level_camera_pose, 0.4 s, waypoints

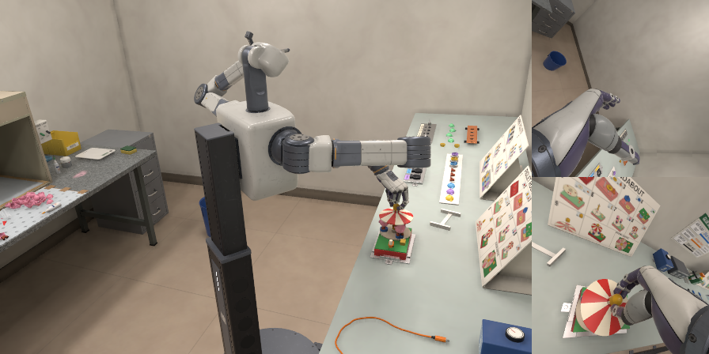R 419 828 1475, 0 100 1, 70 0 -71, 17, tips 15 31 124, 24 64 125, 6 63 125, -10 41 58, -22 41 52. L 35 329 1969, 85 -3 53, 49 -36 -80, 96, tips 15 12 123, 21 -106 124, 4 -106 125, -13 -107 122, -28 -104 102. Base. Camera 990, -3 42 91, 100 8 0
R605707619500600501570500429017t500500500i500500500m500500500r500500500l500500500 L509582742585497553549464420096t500500500i500500500m500500500r500500500l500500500 B500500500

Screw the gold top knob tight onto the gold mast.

R605707619501600500484500401001t502516495i499492498m499494498r499501499l500501499 L509582742585497553548464420096
